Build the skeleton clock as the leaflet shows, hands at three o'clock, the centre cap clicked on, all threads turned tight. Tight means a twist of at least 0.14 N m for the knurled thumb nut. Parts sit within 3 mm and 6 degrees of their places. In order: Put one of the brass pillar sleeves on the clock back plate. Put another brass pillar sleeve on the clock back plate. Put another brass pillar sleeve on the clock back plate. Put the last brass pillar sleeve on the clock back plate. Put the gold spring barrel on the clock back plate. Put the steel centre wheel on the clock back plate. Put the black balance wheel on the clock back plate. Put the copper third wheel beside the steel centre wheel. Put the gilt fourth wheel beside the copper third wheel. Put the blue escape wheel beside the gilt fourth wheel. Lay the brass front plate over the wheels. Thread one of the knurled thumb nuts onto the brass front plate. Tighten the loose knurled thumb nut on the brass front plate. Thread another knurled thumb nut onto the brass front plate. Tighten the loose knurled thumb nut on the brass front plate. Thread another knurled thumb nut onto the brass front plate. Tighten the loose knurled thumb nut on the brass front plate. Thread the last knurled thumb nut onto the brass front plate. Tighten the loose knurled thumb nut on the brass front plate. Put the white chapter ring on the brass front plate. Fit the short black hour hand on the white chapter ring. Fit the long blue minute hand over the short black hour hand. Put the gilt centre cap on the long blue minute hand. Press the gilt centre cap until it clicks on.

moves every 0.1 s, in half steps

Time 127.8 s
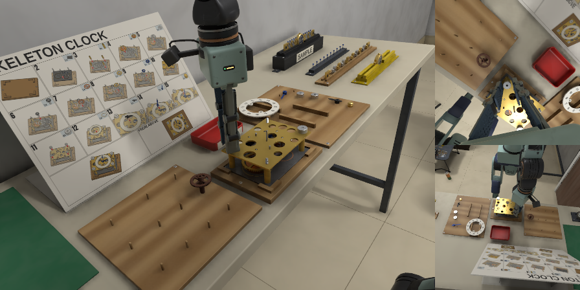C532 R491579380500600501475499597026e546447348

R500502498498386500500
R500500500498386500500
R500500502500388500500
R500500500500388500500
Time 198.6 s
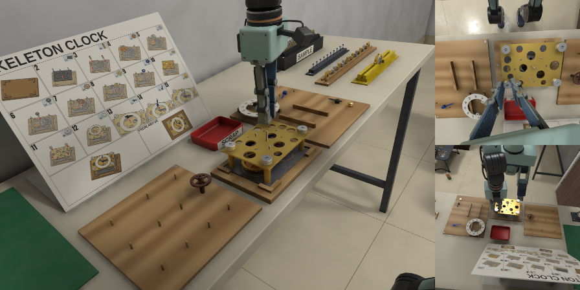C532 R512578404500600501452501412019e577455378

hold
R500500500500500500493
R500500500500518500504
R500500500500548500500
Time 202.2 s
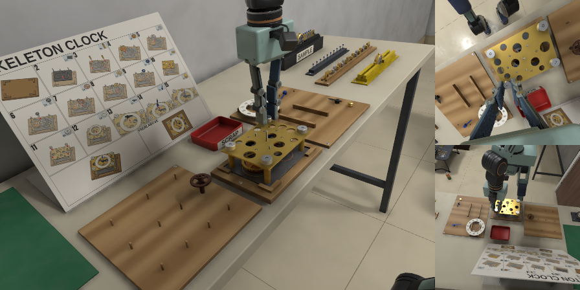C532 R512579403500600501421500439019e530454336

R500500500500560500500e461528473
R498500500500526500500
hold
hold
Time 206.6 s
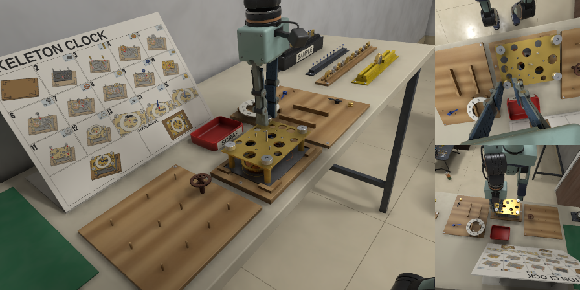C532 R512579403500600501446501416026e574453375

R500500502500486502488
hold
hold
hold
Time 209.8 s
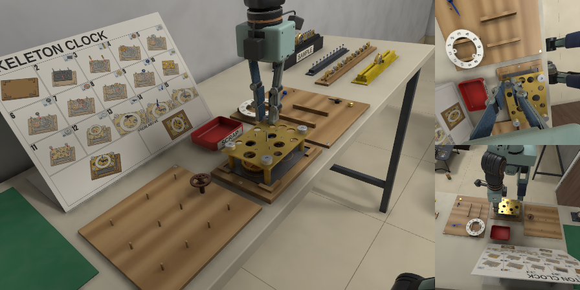C532 R512579403499600500572501431019e543448348

R500502498500614498500e476506479
R500502498500616498500
R500502498500614500500
R500502498500612500500
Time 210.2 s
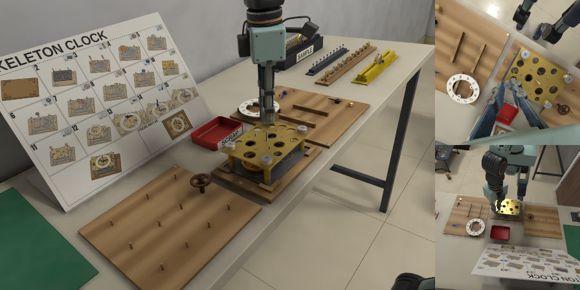C532 R512579403500600501494501400019e538450343

R500500500500614500500
R500500500500614500500
R500500500500610500500
R500502500500596498500e463522473
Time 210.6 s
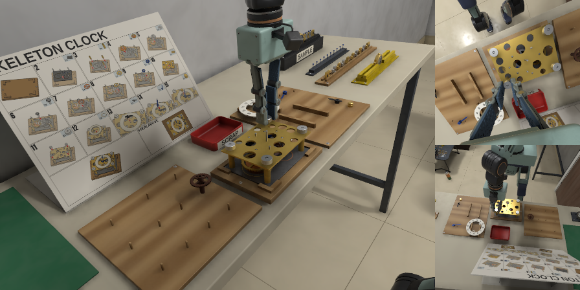C532 R512579403500600501420500440019e531453337

R500502500500576498500e454532466
R500500500500544500500
R500500500500514500500e485512488
hold
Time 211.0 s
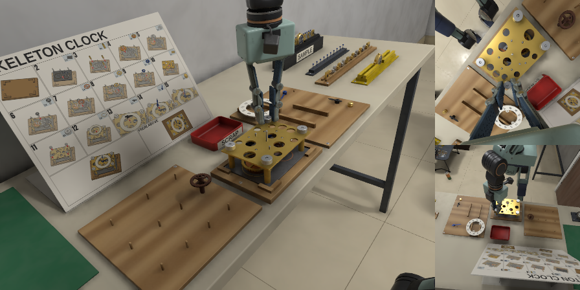C532 R512579403500600501404500472019e525457333

hold
R500500500500500500510
R500500500500500500507
hold
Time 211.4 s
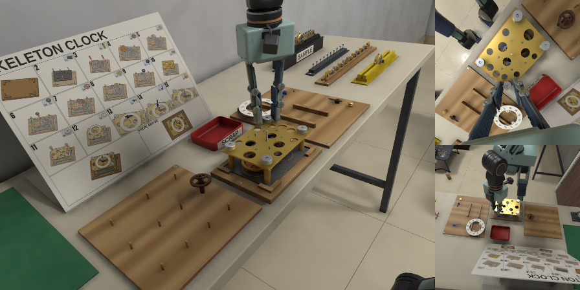C532 R512579403500600501404500472027e524458332

hold
R500500500500494500500
R500500500500468500500
R500500500500438500500
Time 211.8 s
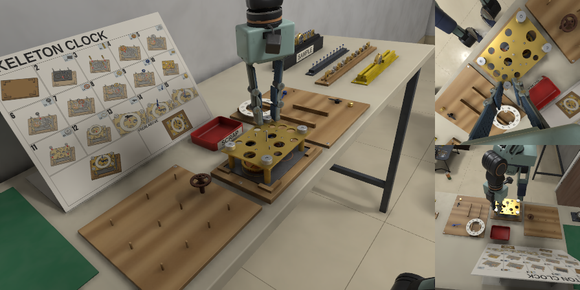C532 R512579403500600500407500463026e525457333

R500500500500410500500
R500500500500394500500
R500500500500386500500
R500498500500384500500
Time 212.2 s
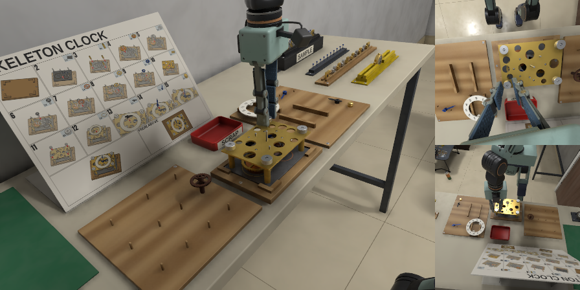C532 R512579403500600500458500409026e531453338

R500498500500382500500
R502500500500386500500
R500500500500386500500
R500500498500384500500
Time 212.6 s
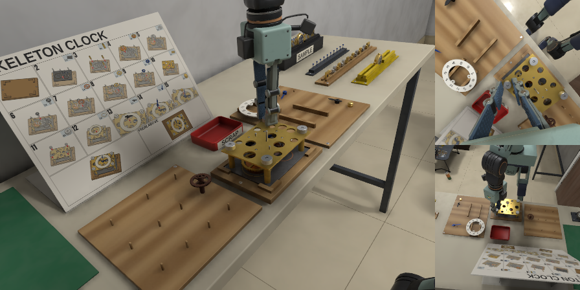C532 R512579403500600501545500410026e538450343

R500500500500386500500
R502500500500384500500
R500500502498386500500
R500500500498384500500
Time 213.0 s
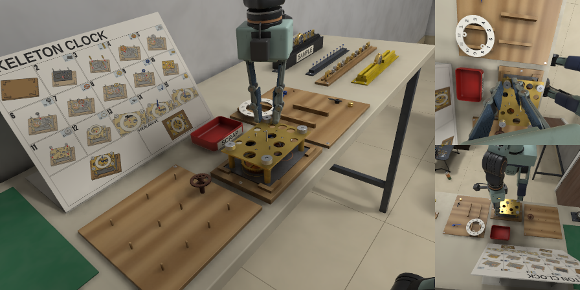C532 R512579403500600501594500467026e545448349

R500500500500386500500
R502500500500384500500
R500500500500386500500
R500500502498384500500
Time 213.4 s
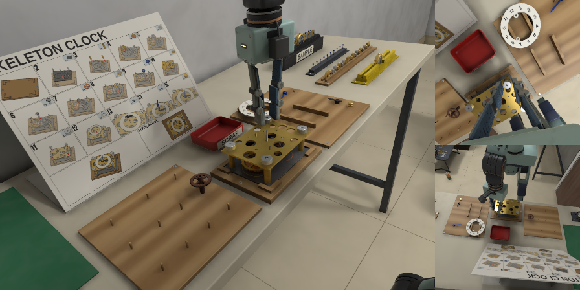C532 R512579403500600501580499560026e550447353

R500500500498384500500
R500500500500386500500
R500500500500386500500
R500500500500386500500
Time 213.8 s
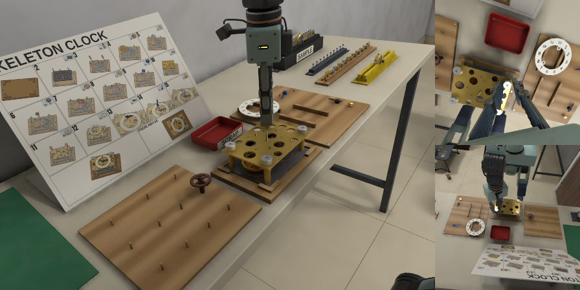C532 R512579403501600501505499600026e556447358

R498500500498384500500
R498500500498384500500
R500500500500384502500
R500500500500386502500
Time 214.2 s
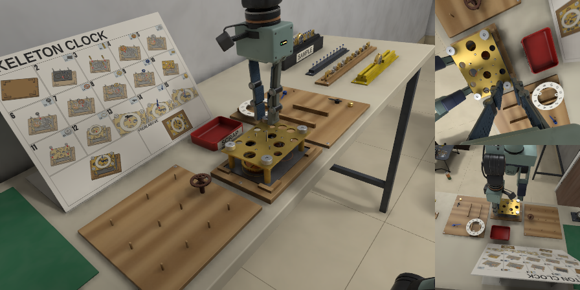C532 R512579404500600501426500568026e561448363

R500500498500384500500
R500502500500388500500
R500500500500402500500
R500500500500424500500
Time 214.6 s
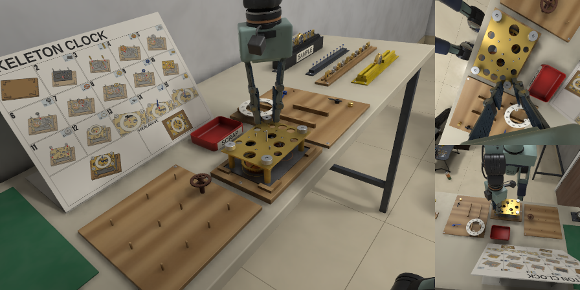C532 R512579404500600501400500492026e567450368

R500500498500454500500
R500500500500486500488
R500500500
hold
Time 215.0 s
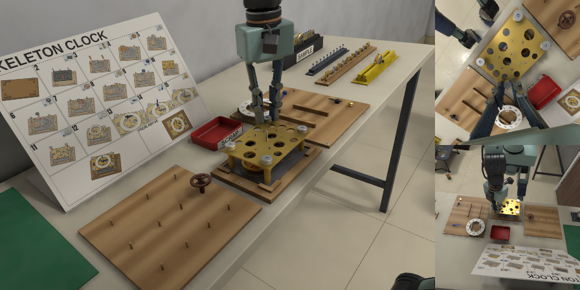C532 R512579404500600501404500472019e568450370

hold
R500500500498504500500
R500500500498530500493
R500502500500560500504
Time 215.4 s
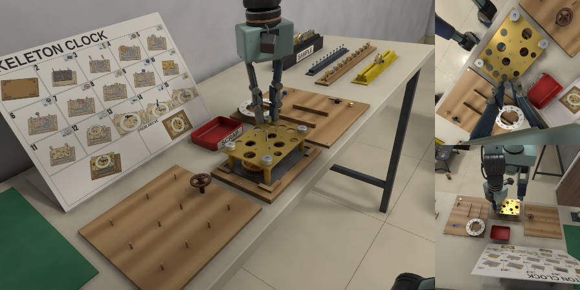C532 R512579404500600500402500482019e568450369

R500502500502584500500
R500502500500602500500
R500502500500610500500
R500502500500610498500
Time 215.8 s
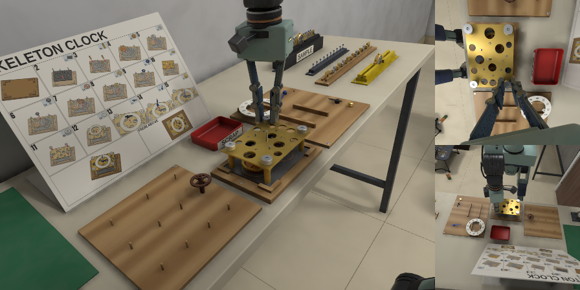C532 R512579404500600500414500552019e563448365

R500502500500608498500
R500502500500608498500
R500502500500608500500
R500502500500610500500
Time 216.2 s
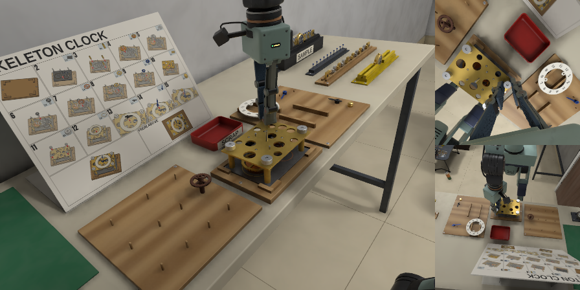C532 R512579403500600500480500598019e558447360

R500502500500608498500
R500502500500610498500
R500502500500608498500
R500502500502608500500
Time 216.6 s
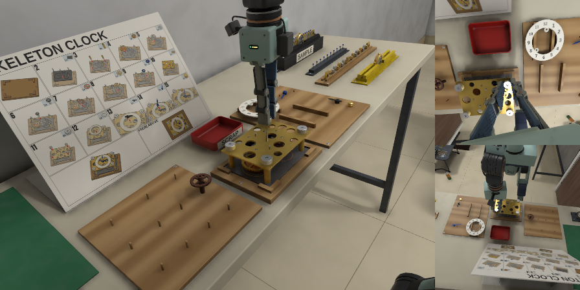C532 R512579403500600500559500581019e552447356

R500502500502610500500
R500502500500608500500
R500502500500608498500
R500502500500610498500
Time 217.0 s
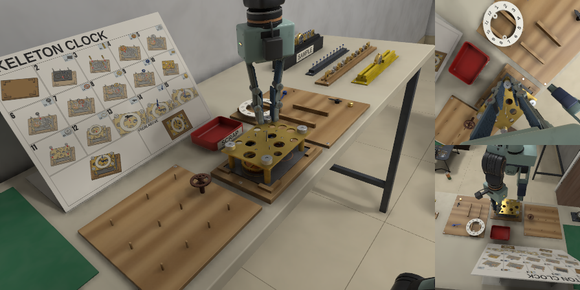C532 R512579403500600500599500511019e547447351

R502502500500610500500
R502502500500610500500
R502502500500610500500
R502502500500608498500
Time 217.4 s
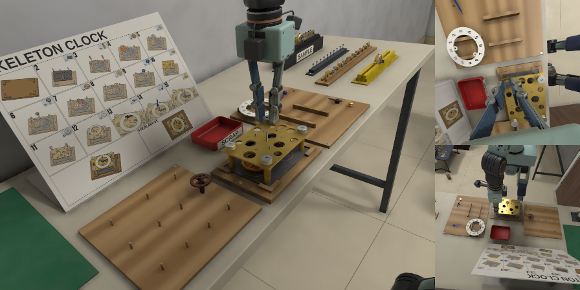C532 R512579403500600500582500442019e542449346

R500500498500610498500
R500500498500610500504
R500500500500612500500
R500500500500610500500
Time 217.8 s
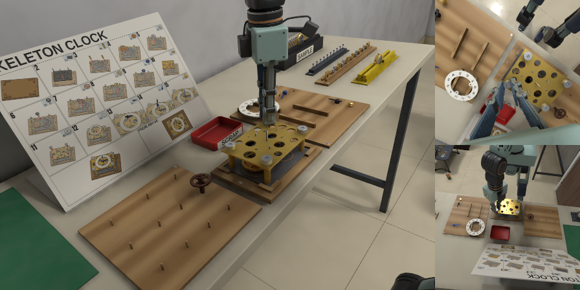C532 R512579403500600500502500400019e536451341

R498500500500596498500
R500500500500574498500
R500500500502542500500
hold
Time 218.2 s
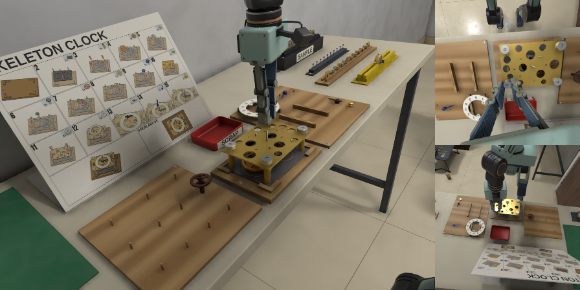C532 R512579403500600500450500413018e531453338

hold
R500500500498524500500
R500500500498544500500
R500500500500534500500
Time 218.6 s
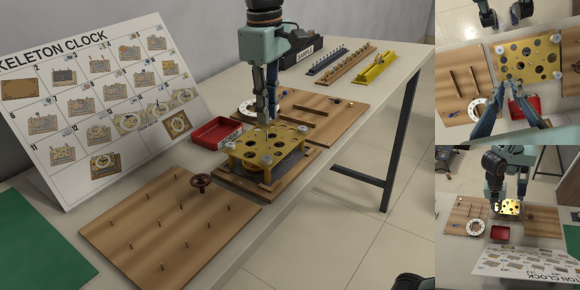C532 R512579403500600500436500424019e530454337

hold
hold
hold
R500500500500502500500
R500500500500502500510
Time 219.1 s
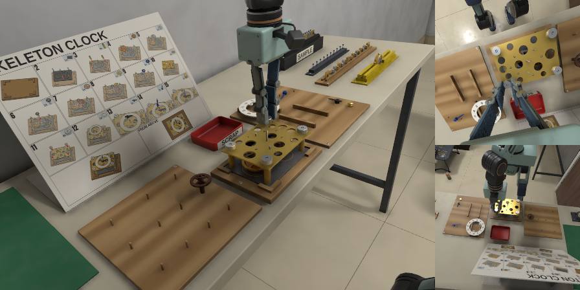C532 R512579403500600501432500427019e529454336

R500500500500502500507
hold
hold
R500494500
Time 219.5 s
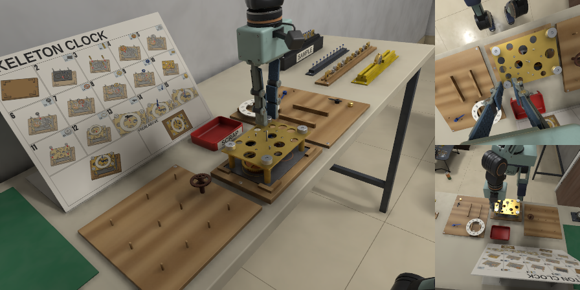C532 R512579403500600501431500427026e529454336

R500482500500498500500
R499476510500474500540
R499480526500434500540
R499490540500404500540
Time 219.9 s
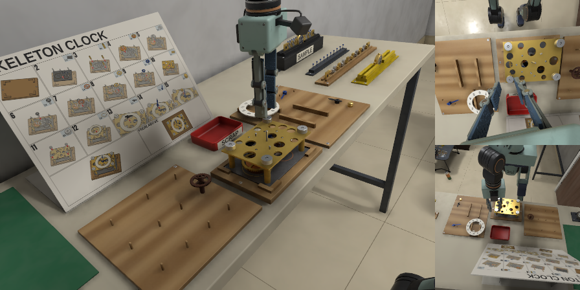C532 R512575407500600501459501409043e532452338

R499500544500392500540
R498506546500388500540
R500508546500388500540
R501510544500388500535
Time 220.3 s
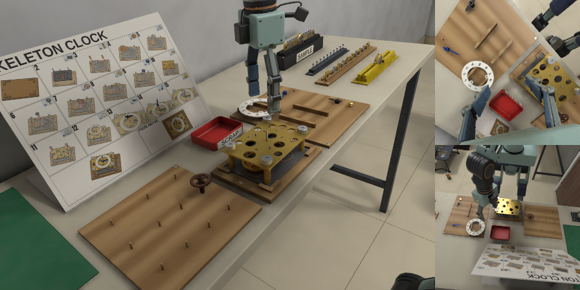C532 R512576417500600500542500409099e537454349

R499512544500388500500
R499514544500390502500
R501516544500390502500
R501518544502390500500
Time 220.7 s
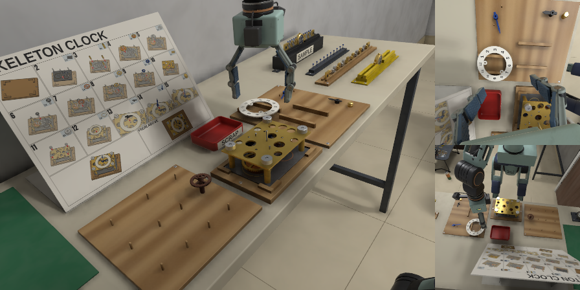C532 R512579427500600500595500470113e541457361

R499520544502390500500
R498522546500388502500
R501524544500390500500
R499528538500402500500
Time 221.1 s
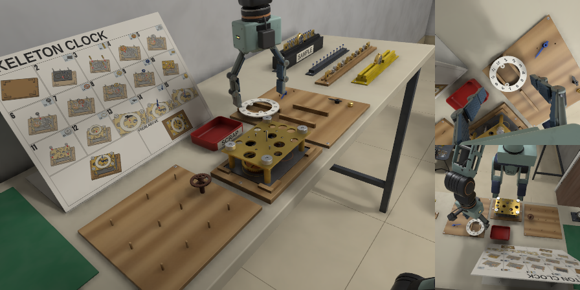C532 R511584437501600500586499551113e546463372

R498532530500422500500
R502528520500450502500
R501514508500478502500
hold
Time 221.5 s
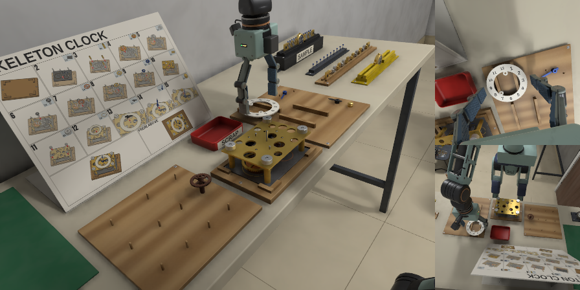C532 R512589440500600500566500575113e548468379

hold
hold
hold
R498510500
R498518500502500500484
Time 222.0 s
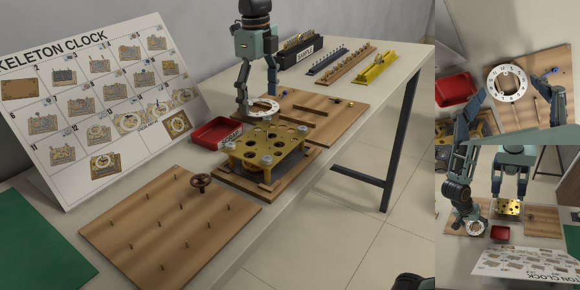C532 R511589440500600500566500575113e548469379

R500514500
hold
hold
hold
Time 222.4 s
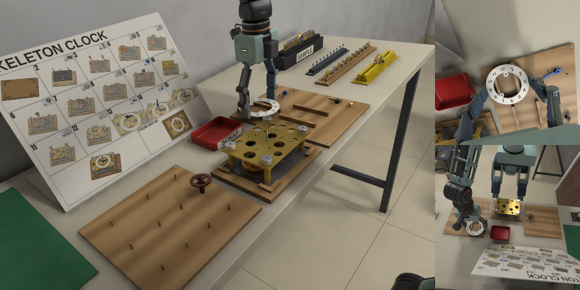C532 R511591440500600501566499575101e548469379

hold
R500496500500500500494
R500484500
R499470494
R498456468
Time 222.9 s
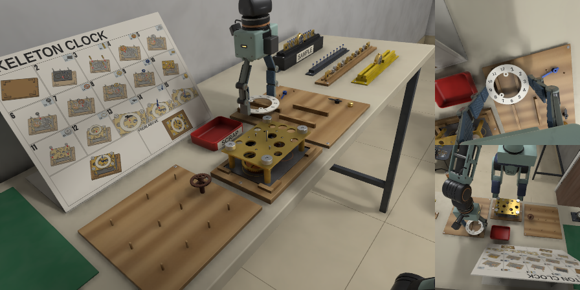C532 R511589440500600501566499575101e548467378

R498448437
R497452413
R498464401
R497474397
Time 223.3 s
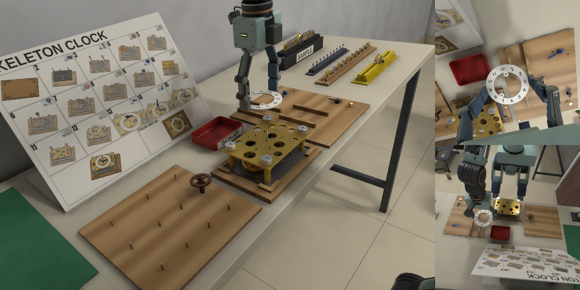C532 R511578422500600502566499575101e551454365

R495478395
R495482395
R497488395
R497496395
